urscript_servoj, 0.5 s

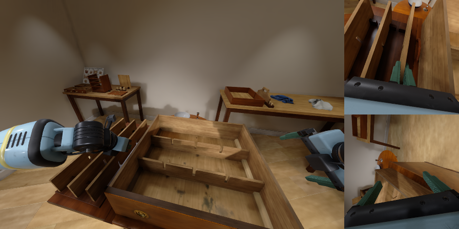R joints 91 63 -46 131 -121 92 120, 509 -299 1070, 67 -1 -74, -67 -45 -60, 110. L joints 109 69 -86 128 -126 71 64, 519 299 970, 61 -2 -79, -3 -100 0, 9. Torso joints 418. Base. Head 13 30. Camera 197 20 1350, 85 19 -50, 22 -98 0
servoj([1.5950, 1.1029, -0.8108, 2.2838, -2.1148, 1.6107, 2.0906]) # right
rq_move(0) # right
servoj([1.9063, 1.1993, -1.4996, 2.2332, -2.1999, 1.2353, 1.1093]) # left
rq_move(235) # left
set_torso([0.418])
set_base([0.000, 0.000, 0.0000])
set_head([0.2189, 0.5197])

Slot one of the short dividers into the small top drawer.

servoj([1.5927, 1.1039, -0.8117, 2.2836, -2.1159, 1.6082, 2.0905]) # right
servoj([2.1121, 1.1454, -1.3748, 2.1883, -1.9327, 1.4292, 1.0237]) # left
rq_move(255) # left
